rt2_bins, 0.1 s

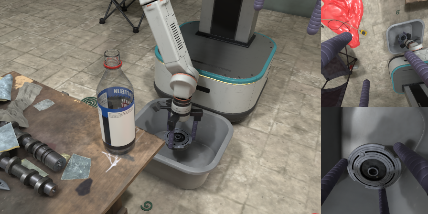R 495 46 110, 10 1 -100, -50 -87 -6, 101. L 674 322 704, 0 0 -100, 0 -100 0, 116. Camera 1233 349 890, -69 -36 -63, -48 88 3

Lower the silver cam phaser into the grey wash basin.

0 128 128 115 128 128 128 57 128 128 128 128 128 128 0
